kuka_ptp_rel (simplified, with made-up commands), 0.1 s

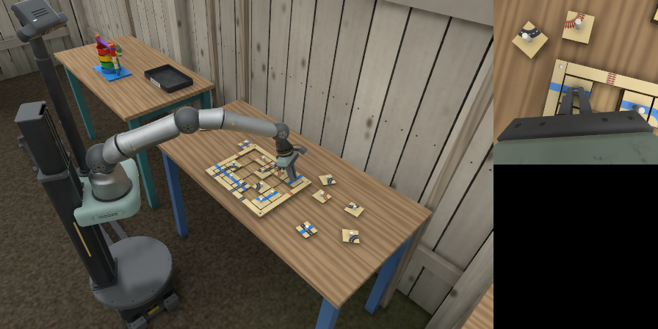R joints 12 60 6 50 -21 55 -133, 783 -172 818, 24 -24 -94, -73 -69 -1, 10. Torso joints 411. Base. Camera 285 -1169 1809, 22 74 -64, 96 -28 0

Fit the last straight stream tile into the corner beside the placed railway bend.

PTP_REL {A1 -0.01, A2 0.08, A3 0.00, A4 -0.16, A5 0.01, A6 0.07, A7 -0.01}
GRIP(31.2)
